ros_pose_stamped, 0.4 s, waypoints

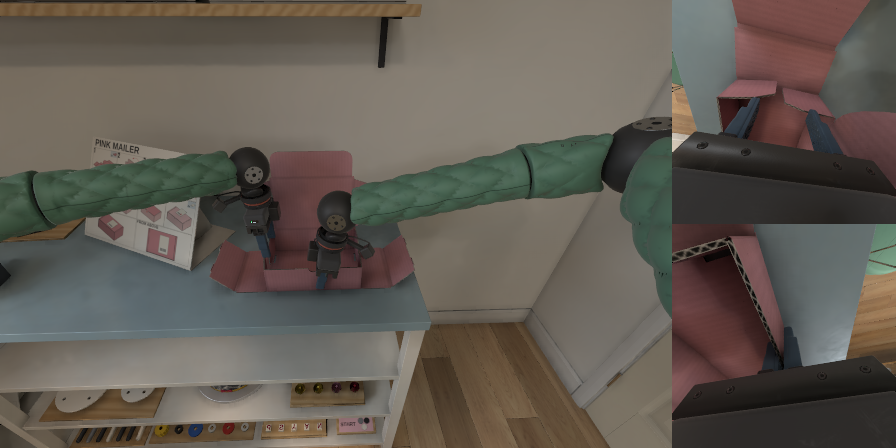R 658 18 28, 0 21 -98, -100 0 0, 3. L 744 150 85, 0 -7 -100, 100 -2 1, 66. Base. Head -2 35. Camera 148 -2 565, 81 -3 -58, -3 -100 0
right_pose: {position: {x: 0.6584, y: 0.0182, z: 0.0277}, orientation: {x: -0.702, y: 0.705, z: 0.073, w: 0.072}}
right_gripper: {position: 0.0028}
left_pose: {position: {x: 0.7439, y: 0.1501, z: 0.0853}, orientation: {x: 0.713, y: 0.700, z: -0.023, w: 0.027}}
left_gripper: {position: 0.0655}
base: {forward: 0.0000, left: 0.0000, turn_left: 0.000}
head: {pan: -0.033, tilt: 0.611}

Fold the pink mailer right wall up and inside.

right_pose: {position: {x: 0.6613, y: 0.0186, z: 0.0261}, orientation: {x: -0.696, y: 0.711, z: 0.073, w: 0.072}}
right_gripper: {position: 0.0258}
left_pose: {position: {x: 0.7405, y: 0.1511, z: 0.0773}, orientation: {x: 0.713, y: 0.700, z: -0.025, w: 0.025}}
left_gripper: {position: 0.0653}
base: {forward: 0.0000, left: 0.0001, turn_left: 0.000}
